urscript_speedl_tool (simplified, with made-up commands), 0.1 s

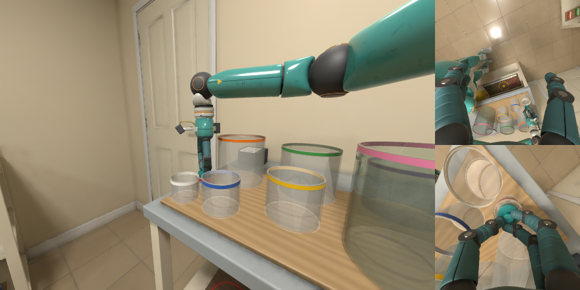R -36 143 428, 2 100 0, -20 1 98, 1, tips 0 -12 145, 12 13 147, -12 -3 143. L -380 -188 -18, 0 100 0, -51 0 86, 126, tips 0 75 145, 12 -74 147, -12 -74 147. Base. Head -35 10. Camera 1083, 0 18 98, 100 0 0

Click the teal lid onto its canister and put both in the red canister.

right: speedl(in_tool([0.000, -0.004, 0.039, 0.00, 0.00, 0.00]), a=5)
right: rq_move(255)
right: set_thumb([0.000, 0.000, 0.000])
right: set_index([0.000, 0.000, 0.000])
right: set_middle([0.000, 0.000, 0.000])
left: speedl(in_tool([0.000, 0.000, 0.000, 0.00, 0.00, 0.00]), a=5)
left: rq_move(0)
left: set_thumb([0.000, 0.000, 0.000])
left: set_index([0.000, 0.000, 0.000])
left: set_middle([0.000, 0.000, 0.000])
set_base([0.000, 0.000, 0.00])
set_head([0.00, 0.00])
